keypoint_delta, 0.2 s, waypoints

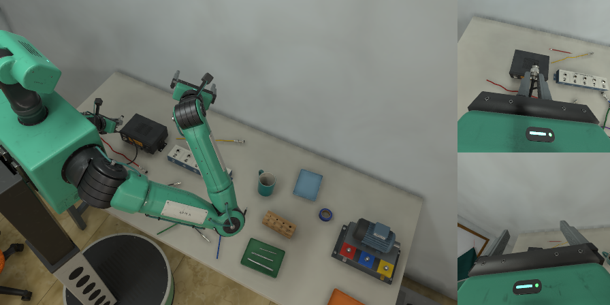R -89 870 917, 1 31 95, 93 34 -12, 110. L -459 1302 1111, 35 67 66, 89 -1 -46, 16. Base. Camera 2388, 2 81 59, 100 -2 0

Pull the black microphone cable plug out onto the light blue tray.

R500500500 L500500500485500507513500493 B500500500
